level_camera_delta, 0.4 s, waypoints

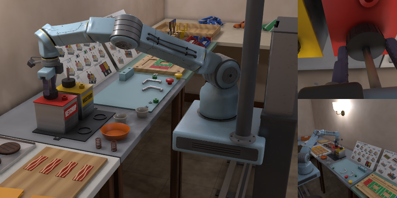R -372 535 1436, -1 100 0, -18 0 -98, 53. Base. Camera 688, 0 38 93, 100 1 0

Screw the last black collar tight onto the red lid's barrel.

R508504497499536499490 B500500500
